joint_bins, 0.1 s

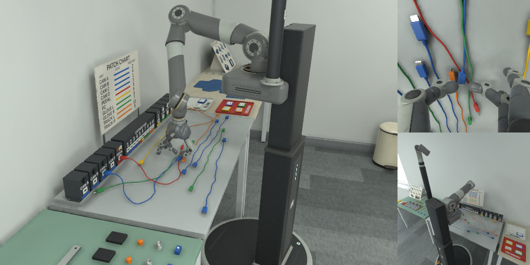R joints 1 73 39 127 -124 55 111, 343 204 33, 7 -11 -99, 100 3 7, 19, tips 0 -23 158, 30 95 176, 0 19 162, -30 95 176. Torso joints 948. Base. Camera -506 1521 820, 45 -80 -40, -87 -50 1

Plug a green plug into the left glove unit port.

135 119 129 135 131 125 123 29 128 128 128 128 132 125 128 128 128 128 130 126 128 128 128 128
